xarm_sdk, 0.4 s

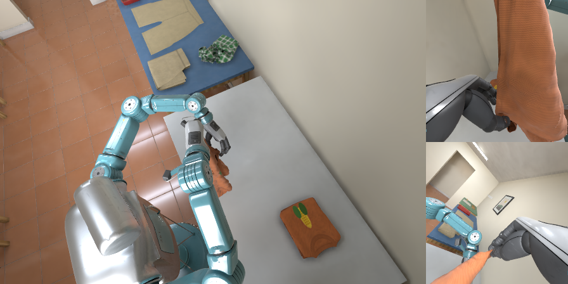R 441 99 1432, 22 45 -87, 39 78 50, 0, tips 12 44 124, 21 47 124, 5 52 126. L 497 145 1151, -30 -29 -91, -56 82 -8, 38, tips 15 -20 124, 21 -73 125, 4 -73 125. Base. Camera 374 -310 2118, 12 46 -88, 87 -47 -12
right.set_servo_cartesian([440.6, 98.7, 1431.6, 150.0, -0.2, 153.7])
right.set_gripper_position(0)
right.move_thumb(11.5, 43.8, 124.3)
right.move_index(21.2, 46.7, 124.4)
right.move_middle(5.2, 51.9, 126.2)
left.set_servo_cartesian([496.8, 144.7, 1151.1, -175.1, -24.0, -147.8])
left.set_gripper_position(336)
left.move_thumb(15.2, -20.2, 124.4)
left.move_index(21.1, -73.0, 125.2)
left.move_middle(3.9, -73.4, 124.9)
base.move(0.0, 0.0, 0.0)

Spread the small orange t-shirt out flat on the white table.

right.set_servo_cartesian([440.5, 98.6, 1431.9, 150.0, -0.2, 153.7])
right.set_gripper_position(3)
right.move_thumb(20.6, 81.2, 102.7)
right.move_index(17.3, 23.2, 111.2)
right.move_middle(5.2, 36.4, 117.9)
left.set_servo_cartesian([494.2, 143.3, 1152.3, -175.1, -24.0, -147.8])
left.set_gripper_position(287)
left.move_thumb(15.2, -23.2, 123.9)
left.move_index(21.1, -71.5, 125.1)
left.move_middle(4.0, -73.3, 124.4)
